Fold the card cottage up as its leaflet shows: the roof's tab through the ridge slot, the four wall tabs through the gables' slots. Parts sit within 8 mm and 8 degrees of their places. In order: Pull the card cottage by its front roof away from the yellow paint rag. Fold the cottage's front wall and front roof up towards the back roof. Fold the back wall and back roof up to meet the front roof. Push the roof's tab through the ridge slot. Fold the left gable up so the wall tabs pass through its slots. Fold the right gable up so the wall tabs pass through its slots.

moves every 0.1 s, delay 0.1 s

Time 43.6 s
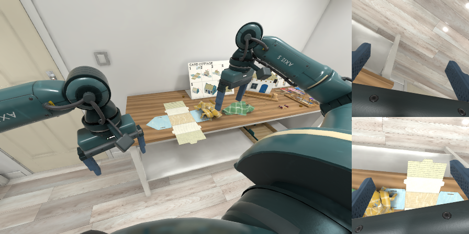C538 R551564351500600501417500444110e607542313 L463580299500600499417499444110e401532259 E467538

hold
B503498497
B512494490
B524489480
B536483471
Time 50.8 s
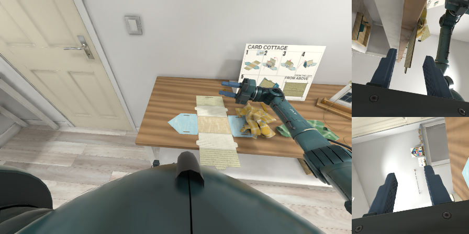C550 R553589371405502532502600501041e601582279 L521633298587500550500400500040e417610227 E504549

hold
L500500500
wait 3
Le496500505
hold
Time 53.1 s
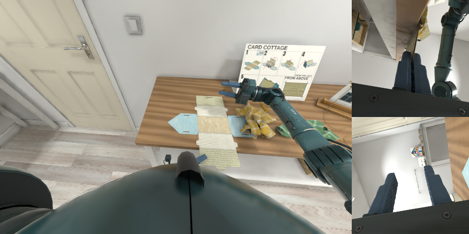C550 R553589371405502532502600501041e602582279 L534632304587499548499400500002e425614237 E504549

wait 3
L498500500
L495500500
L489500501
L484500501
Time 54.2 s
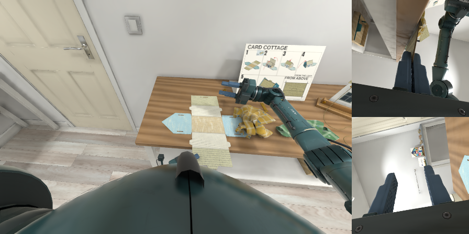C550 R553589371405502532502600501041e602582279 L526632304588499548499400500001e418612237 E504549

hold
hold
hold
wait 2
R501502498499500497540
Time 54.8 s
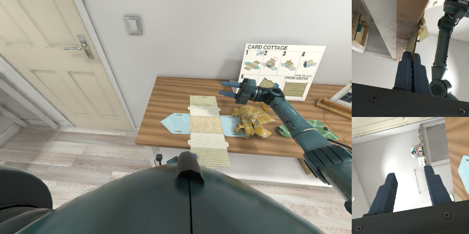C550 R553589371405502532502600501041e601582279 L524632304588499548499400500001e417611237 E504549

R503506495498500492540
R506513489497500482540
R510520483496499473540
R515523478494499468540
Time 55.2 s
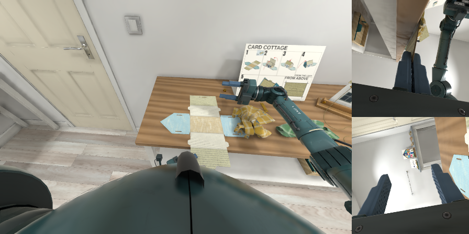C550 R554592369406515532515599499064e606580277 L524632304588499548499400500001e417611236 E504549

R519524476493498466537
R522523475493497465500
R524520474493496465500
R527518473492496465500
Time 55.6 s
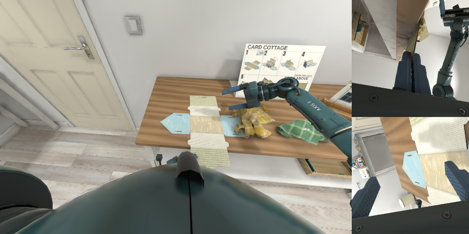C550 R562602360423559526559580492100e617570271 L524632304588499548499400500001e417611237 E504549

R529515472491496465500
R531512472491495465500
R532509472491495466500
R529506475491495469500
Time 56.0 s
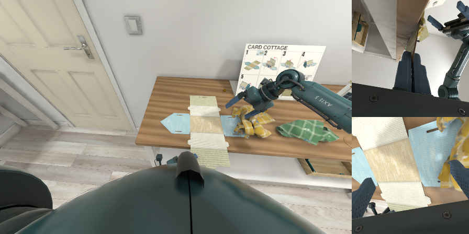C550 R573608348461591514591540489110e622561271 L524632304588499548499400500001e417611237 E504549

R525503479491496474500
R517501486494497483500
R509500492496498491500
R503500496
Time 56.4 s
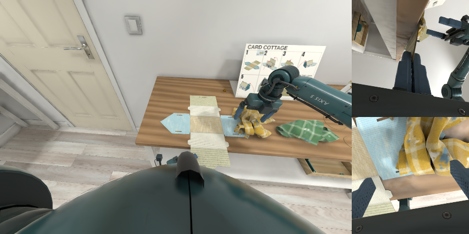C550 R583610340495600503599506491110e622557272 L524632304588499548499400500001e417611237 E504549

hold
R500501500500500500500
R500500500
R500501500
R499504500
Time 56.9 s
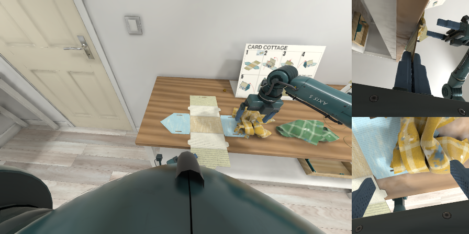C550 R585610339499600501600501492110e622556273 L524632304588499548499400500001e417611237 E504549

R500510500
R500519499
R500525499
R499528499
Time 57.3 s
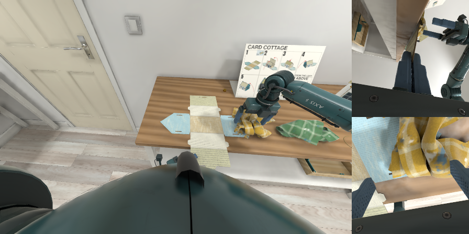C550 R585615338500600501600501492110e622558272 L524632304588499548499400500001e417611237 E504549

R500528500
R500526499
R500522499
R500515499
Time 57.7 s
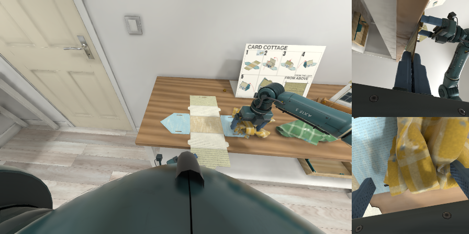C550 R585627338499600501600501492110e620562272 L524632304588499548499400500001e417611237 E504549

R500508500
hold
hold
R500500500500500500460
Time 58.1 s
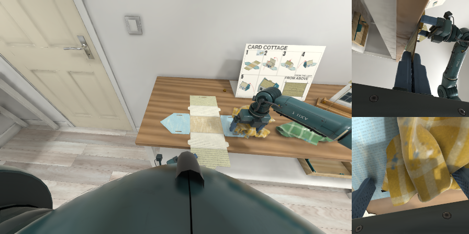C550 R585630338500600501600500492110e620564272 L524632304587499548499400500001e417611237 E504549

R500500500500500500460
R499501500500500500460
R499501500500500500460
R499501500500500500490
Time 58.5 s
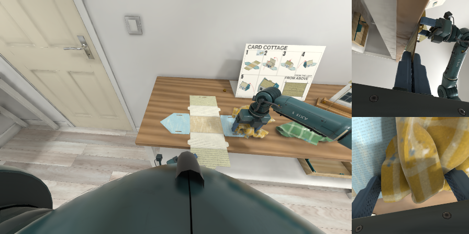C550 R585629338500600501600500492090e620564272 L524632304587499549499400500001e417611236 E504549

R500501500500500500490
R500501501500500501490
R500500500500500501490
R499501500500500501490
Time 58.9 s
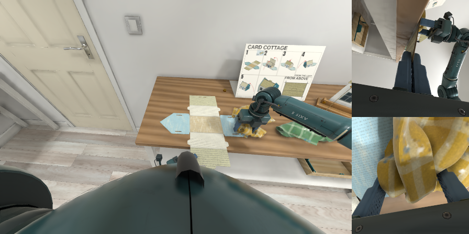C550 R585629338500600501600500492070e620564272 L523632304587499549499400500001e417611236 E504549

R499501500500500500490
R499501500500500500490
R499501500500500501490
R499502500500500501490
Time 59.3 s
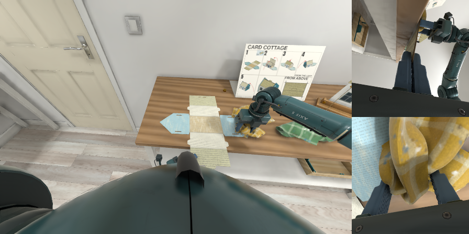C550 R585629338501600501600499491051e620563272 L523632304587499549499400500001e417611236 E504549

R499502500500500501490
R499502500500499501490
R499502500500499501490
R499502500500500500490
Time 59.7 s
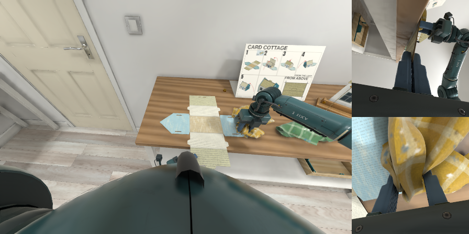C550 R585629338500600502600500492033e620563272 L524632304587499549499400500001e417611236 E504549

R499502500500500500490
R500502500500500501490
R500502500500500501490
R500502500499500500491
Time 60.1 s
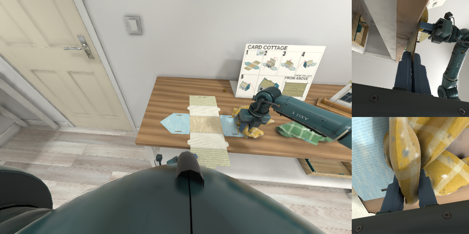C550 R585629338500600502600500492018e620563272 L524632304587499549499400500001e417611236 E504549

R500502500499500500491
R500503499500500501493
R500503499500500501493
R500503499500500500494
